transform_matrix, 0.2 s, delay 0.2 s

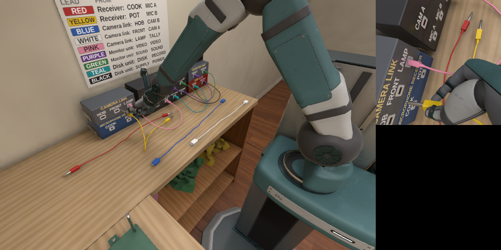R 187 -615 135, 62 -67 -40, -65 -15 -75, 1, tips 15 37 125, 15 61 126, 7 45 62. Base. Camera 479 -41 540, -59 -52 -62, -66 75 0
matrix: -0.442 -0.645 0.623 0.187 -0.726 -0.151 -0.671 -0.615 0.527 -0.749 -0.401 0.135; gripper: 0.001; thumb: 0.015 0.037 0.125; index: 0.015 0.061 0.126; middle: 0.007 0.045 0.062
base: 0.000 0.000 0.000

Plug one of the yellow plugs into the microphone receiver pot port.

matrix: -0.584 -0.603 0.544 0.150 -0.676 -0.010 -0.737 -0.631 0.450 -0.798 -0.401 0.055; gripper: 0.000; thumb: 0.016 0.051 0.120; index: 0.018 0.046 0.121
